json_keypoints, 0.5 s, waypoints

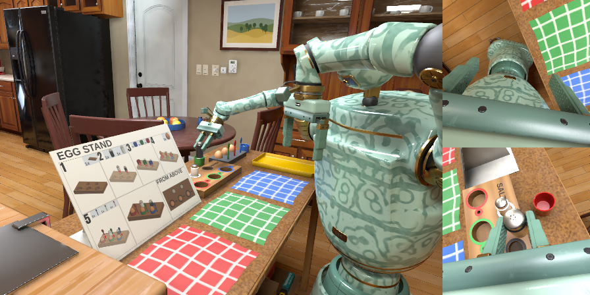R 422 -558 910, 63 40 -66, 54 -84 1, 31. L 348 13 1063, 0 0 -100, 0 -100 0, 110. Base. Camera 788 571 1252, -37 -89 -28, -93 37 4
{"right": {"points": [346.7, -605.8, 989.8, 408.4, -536.3, 909.8, 436.1, -579.0, 910.2]}, "left": {"points": [348.1, 12.9, 1183.4, 348.0, -52.1, 1063.4, 347.9, 77.9, 1063.4]}, "base": [0.0, 0.0, 0.000]}

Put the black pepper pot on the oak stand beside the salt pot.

{"right": {"points": [314.2, -602.0, 949.1, 376.6, -533.9, 869.0, 401.9, -572.4, 869.3]}, "left": {"points": [347.8, 13.1, 1183.3, 347.8, -51.9, 1063.3, 347.8, 78.1, 1063.3]}, "base": [0.0, -0.2, 0.001]}
